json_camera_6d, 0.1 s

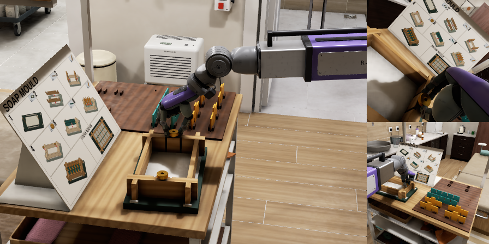R -26 24 1649, -2 89 45, -100 -5 7, 17, tips 11 31 121, 24 65 122, 5 63 122, -8 29 64, -17 31 56. Base. Camera 851, 1 -89 -45
{"arm": {"position": [-0.026, 0.024, 1.649], "rotation": [-0.082, 0.450, -0.889, -0.996, -0.052, 0.066], "gripper": 0.017, "thumb": [0.011, 0.031, 0.121], "index": [0.024, 0.065, 0.122], "middle": [0.005, 0.063, 0.122], "ring": [-0.008, 0.029, 0.064], "little": [-0.017, 0.031, 0.056]}, "base": [0.000, 0.000, 0.000]}

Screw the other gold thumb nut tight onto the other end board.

{"arm": {"position": [-0.025, 0.025, 1.649], "rotation": [-0.243, 0.437, -0.866, -0.970, -0.124, 0.210], "gripper": 0.003, "thumb": [0.022, 0.056, 0.110], "index": [0.022, 0.051, 0.118], "middle": [0.005, 0.053, 0.117], "ring": [-0.008, 0.029, 0.063], "little": [-0.016, 0.030, 0.057]}, "base": [0.000, 0.000, 0.000]}
